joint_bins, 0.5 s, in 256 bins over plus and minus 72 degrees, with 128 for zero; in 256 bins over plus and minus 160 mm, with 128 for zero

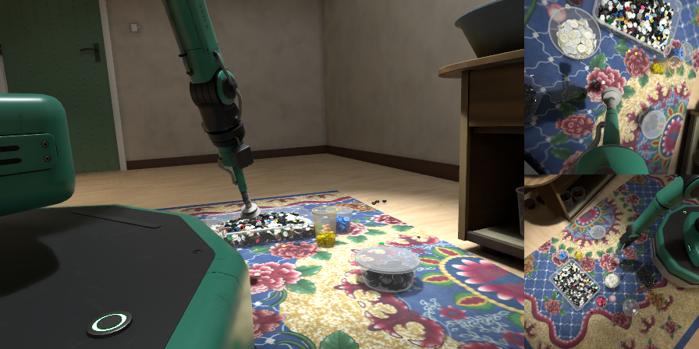R joints -9 47 -4 113 3 2 117, 567 79 158, 37 6 -93, 87 -38 32, 40. Torso joints 38. Camera -2 -359 350, 81 57 -15, 57 -82 -7

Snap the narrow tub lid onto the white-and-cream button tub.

103 121 135 134 124 119 132 255 128
